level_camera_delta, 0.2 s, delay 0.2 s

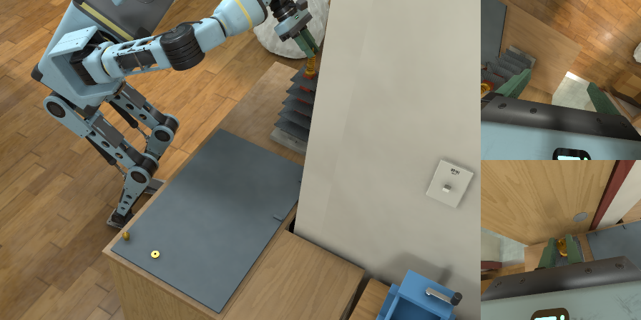R 228 1035 1326, 60 68 -41, -56 0 -83, 19. L 172 1013 1580, 0 100 0, 29 0 96, 110. Base. Camera 2143, 2 75 66, 100 -2 0

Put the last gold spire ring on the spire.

R500500500500500500512 L500500500
